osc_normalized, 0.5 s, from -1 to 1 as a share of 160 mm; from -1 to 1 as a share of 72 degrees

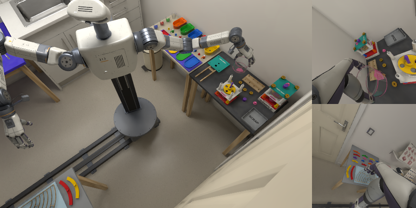R 390 -487 405, 0 0 -100, 100 0 0, 96, tips 15 -12 123, 21 106 124, 4 106 125, -13 107 122, -28 104 102. L 226 824 225, -10 11 -99, -75 -66 0, 88, tips 15 3 124, 24 -100 126, 6 -98 125, -10 -43 56, -22 -42 51. Base. Camera 891 60 1276, -46 9 -88, 30 95 -6

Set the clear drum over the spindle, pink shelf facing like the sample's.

[0.000, 0.000, 0.000, 0.000, 0.000, 0.000, -1.00, 0.000, 0.000, 0.000, 0.000, 0.000, 0.000, 0.000, 0.000, 0.000, 0.000, 0.000, 0.000, 0.000, 0.000, 0.000, 0.379, -0.418, 0.103, 0.000, -0.001, -0.270, -0.52, 0.000, 0.000, 0.000, 0.000, 0.000, 0.000, 0.000, 0.000, 0.000, 0.000, 0.000, 0.000, 0.000, 0.000, 0.000, 0.000, 0.000, 0.000]
